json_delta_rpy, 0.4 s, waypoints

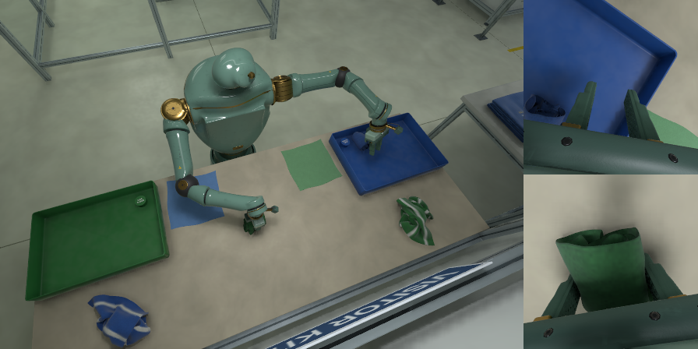R 570 -47 14, 0 0 -100, 100 3 0, 68. L 478 585 174, 40 13 -91, 33 -94 1, 36. Base. Camera 858 -163 1094, -42 19 -89, 34 94 4

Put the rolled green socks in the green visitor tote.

{"right": {"position": {"x": 0.7, "y": 0.1, "z": -0.8}, "rotation": {"roll": 0.3, "pitch": 0.6, "yaw": 0.0}, "grip": 0.57}, "left": {"position": {"x": 0.0, "y": 0.0, "z": 0.1}}, "base": {"forward": 0.1, "left": 0.0, "turn_left": 0.0}}
